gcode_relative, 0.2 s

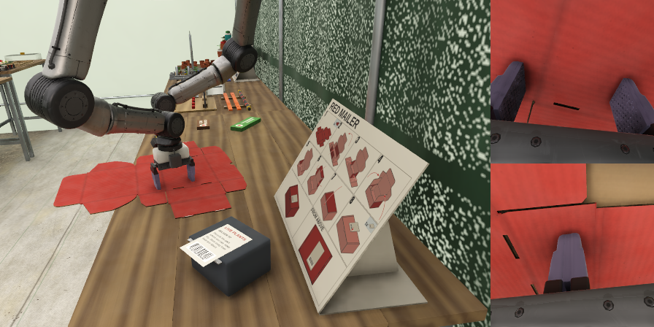R 333 -70 815, 0 0 -100, 86 -51 0, 0. L 129 92 815, 0 0 -100, -43 -90 0, 94. Base. Camera -653 741 1277, 57 -72 -39, -80 -60 -4

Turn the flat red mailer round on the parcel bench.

T1 G91 G1 X-2.8 Y-3.8 Z-0.2 A-0.1 B0.0 C-1.5 S0.0
T2 G91 G1 X2.8 Y0.9 Z0.4 A0.0 B-0.1 C-1.5 S93.7
